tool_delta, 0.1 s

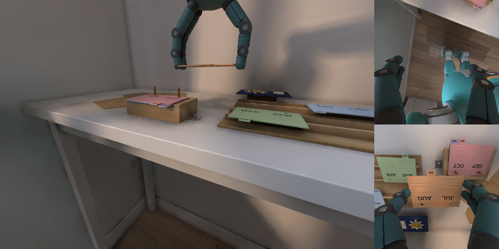R 41 -18 304, -1 100 -1, -92 -1 40, 102, tips 0 -61 146, 12 59 147, -12 58 147. L -210 -115 125, 0 100 0, 98 0 -22, 126, tips 0 75 145, 12 -74 147, -12 -74 147. Base. Camera 89, 0 35 94, 100 0 0

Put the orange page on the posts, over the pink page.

R528546505500500502485t500506501i500493501m500496501 L500500500500500500500 B500500500
